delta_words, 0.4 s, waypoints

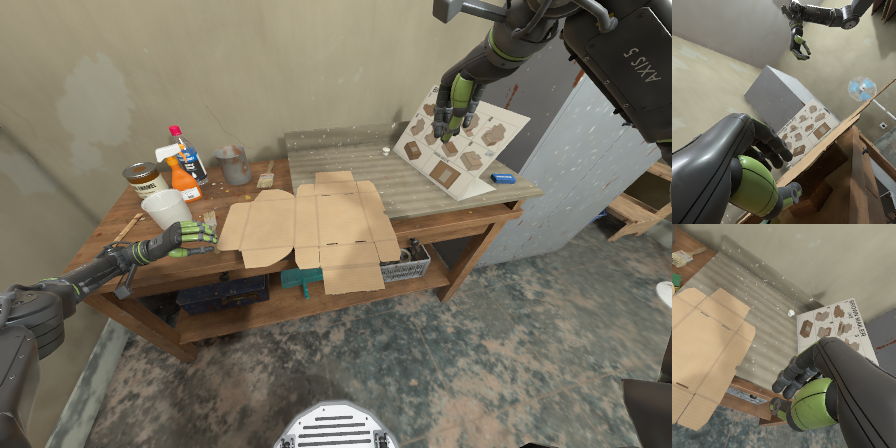R 196 164 406, 0 100 0, -4 0 100, 4, tips 15 37 124, 21 56 125, 4 57 125, -12 57 122, -27 59 109. L -354 483 414, 77 51 38, -52 85 -7, 25, tips 15 -26 124, 20 -67 125, 4 -66 125, -13 -66 121, -28 -68 110. Base. Head -2 44. Camera 579, 0 70 72, 100 0 0

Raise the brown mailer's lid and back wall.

R right 0 open 1t500501500i500500501m500500500r500500500l500500500 L left 26 up 47 near 23 close 11t500494500i500506500m500506500r500506500l500507499 B500500500
